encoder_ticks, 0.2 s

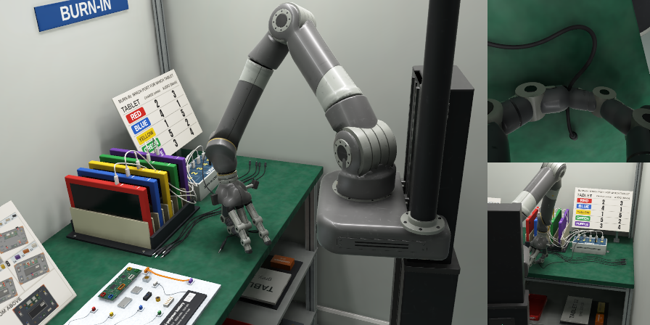R joints 55 45 34 123 -44 41 -141, 412 -135 16, -15 17 -97, -69 69 23, 0, tips 0 -10 157, 30 107 171, 0 6 159, -30 95 177. Torso joints 784. Base. Camera 108 1139 854, 19 -89 -41, -98 -18 -6
2671,2561,2433,3446,1542,2514,440,0,0,-10,157,30,107,171,0,6,159,-30,95,177,784,0,0,2048

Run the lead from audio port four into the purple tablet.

2669,2560,2432,3447,1542,2514,443,0,0,5,146,30,106,171,0,-19,142,-30,94,177,784,0,0,2048
